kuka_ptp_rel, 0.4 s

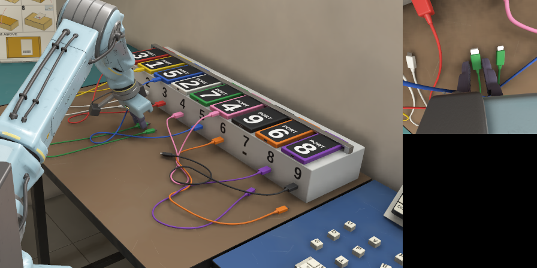R joints 20 57 18 74 -56 50 58, 722 -165 16, 21 -27 -94, -79 -61 0, 21. Torso joints 459. Base. Camera -579 -297 679, 88 -3 -47, 0 -100 6

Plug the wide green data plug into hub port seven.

PTP_REL {A1 0.24, A2 -0.15, A3 -0.02, A4 0.30, A5 0.04, A6 -0.23, A7 -0.03}
GRIP(0.0)
